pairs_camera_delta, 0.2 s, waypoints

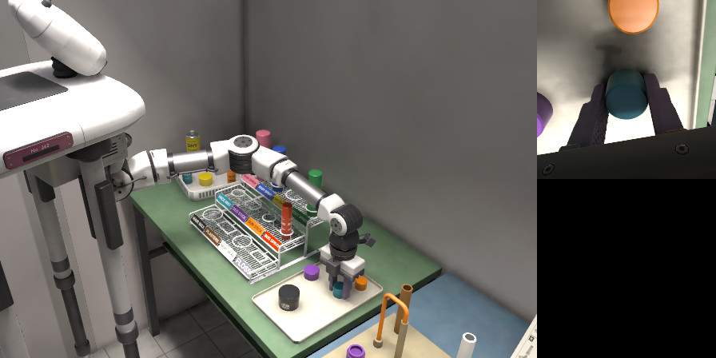R 188 294 1355, 0 87 49, 67 36 -64, 35. Base. Camera 958, 1 -86 -51

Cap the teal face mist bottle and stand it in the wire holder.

position x=-1 y=-4 z=-2 grip=-13
